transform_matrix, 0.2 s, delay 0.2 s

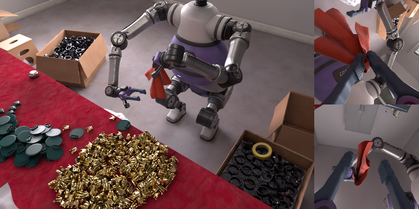R 525 -62 694, -13 95 27, -99 -14 1, 48. L 523 56 936, -31 -67 -67, 49 -72 49, 2. Camera 1277 644 1590, -57 -45 -69, -60 80 -2
right matrix: -0.046 -0.990 -0.134 0.525 0.267 -0.141 0.953 -0.062 -0.963 0.008 0.271 0.694; gripper: 0.048
left matrix: 0.814 0.490 -0.311 0.523 0.177 -0.719 -0.672 0.056 -0.553 0.492 -0.672 0.936; gripper: 0.002

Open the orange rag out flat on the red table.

right matrix: -0.052 -0.984 -0.168 0.524 0.289 -0.176 0.941 -0.052 -0.956 0.001 0.293 0.693
left matrix: 0.815 0.490 -0.311 0.523 0.176 -0.719 -0.672 0.056 -0.553 0.493 -0.672 0.936; gripper: 0.000
